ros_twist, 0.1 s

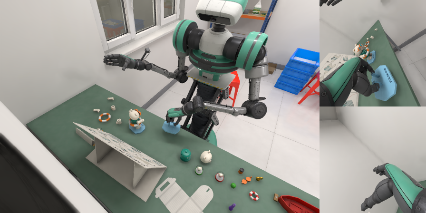R 488 -346 1226, 94 29 18, 21 -91 37, 96, tips 15 -12 123, 21 106 124, 4 106 125, -13 107 122, -28 104 102. L 414 -12 912, 21 -8 -97, -29 95 -14, 20, tips 15 -22 124, 16 -68 125, 6 -45 63, -10 -42 57, -21 -40 52. Base. Camera 920 338 1619, -55 -48 -68, -64 77 -2

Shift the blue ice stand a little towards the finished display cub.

right_twist: {linear: {x: 0.000, y: 0.000, z: 0.000}, angular: {x: 0.00, y: 0.00, z: 0.00}}
right_gripper: {position: 0.096}
right_thumb: {thumb_x: 0.000, thumb_y: 0.000, thumb_z: 0.000}
right_index: {index_x: 0.000, index_y: 0.000, index_z: 0.000}
right_middle: {middle_x: 0.000, middle_y: 0.000, middle_z: 0.000}
right_ring: {ring_x: 0.000, ring_y: 0.000, ring_z: 0.000}
right_little: {little_x: 0.000, little_y: 0.000, little_z: 0.000}
left_twist: {linear: {x: 0.029, y: -0.073, z: -0.019}, angular: {x: -0.01, y: 0.00, z: -0.95}}
left_gripper: {position: 0.004}
left_thumb: {thumb_x: 0.010, thumb_y: 0.000, thumb_z: 0.001}
left_index: {index_x: 0.000, index_y: 0.000, index_z: 0.000}
left_middle: {middle_x: 0.000, middle_y: 0.000, middle_z: 0.000}
left_ring: {ring_x: -0.001, ring_y: -0.010, ring_z: -0.009}
left_little: {little_x: 0.000, little_y: 0.000, little_z: 0.000}
cmd_vel: {linear: {x: 0.000, y: 0.000}, angular: {z: 0.00}}
